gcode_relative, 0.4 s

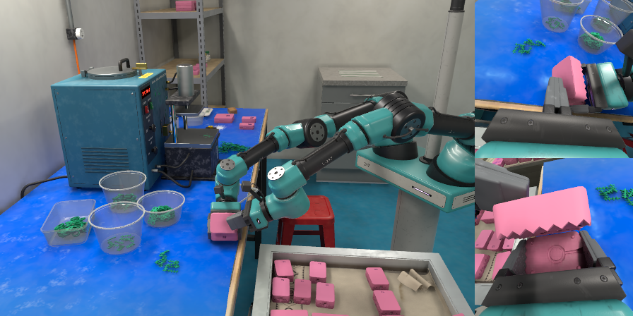R 915 50 27, 43 80 -42, 88 -47 1, 81. L 911 103 91, 76 -49 -44, -54 -84 0, 0. Camera 1346 1050 710, -40 -84 -37, -90 44 -2

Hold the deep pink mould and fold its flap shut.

T1 G91 G1 X0.0 Y0.0 Z0.0 A0.0 B0.0 C0.0 S77.2
T2 G91 G1 X-2.3 Y-4.6 Z2.9
